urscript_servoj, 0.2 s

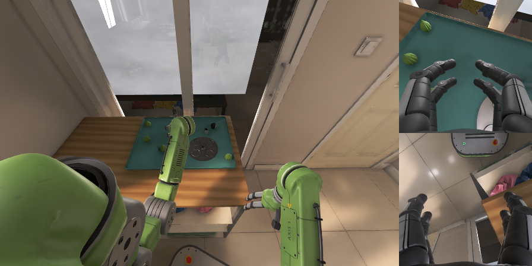R joints -15 -51 95 74 105 165 30, 369 -120 60, 0 0 -100, 0 100 0, 126, tips 18 -74 147, 18 74 147, -18 74 147, -18 -74 147. L joints 10 -15 58 79 124 101 -92, 574 393 98, 49 51 -71, 71 -70 -1, 32, tips 18 24 147, 18 -24 146, -18 -24 147, -18 24 146. Torso joints 636. Base. Head 25 46. Camera 105 35 664, 63 29 -72, 42 -91 0
servoj([-0.2621, -0.8866, 1.6525, 1.2970, 1.8349, 2.8721, 0.5266]) # right
rq_move(0) # right
set_thumb([0.018, -0.074, 0.147]) # right
set_index([0.018, 0.074, 0.147]) # right
set_middle([-0.018, 0.074, 0.147]) # right
set_ring([-0.018, -0.074, 0.147]) # right
servoj([0.1819, -0.2556, 1.0113, 1.3864, 2.1707, 1.7668, -1.6141]) # left
rq_move(190) # left
set_thumb([0.018, 0.024, 0.147]) # left
set_index([0.018, -0.024, 0.146]) # left
set_middle([-0.018, -0.024, 0.147]) # left
set_ring([-0.018, 0.024, 0.146]) # left
set_torso([0.636])
set_base([0.000, 0.000, 0.0000])
set_head([0.4361, 0.7989])

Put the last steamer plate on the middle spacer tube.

servoj([-0.2613, -0.8871, 1.6523, 1.2981, 1.8357, 2.8722, 0.5263]) # right
servoj([0.0406, -0.2621, 0.9696, 1.4049, 2.1099, 1.7041, -1.4987]) # left
set_index([0.018, -0.024, 0.147]) # left
set_ring([-0.018, 0.024, 0.147]) # left
set_base([0.000, 0.000, 0.0004])
set_head([0.4338, 0.7986])
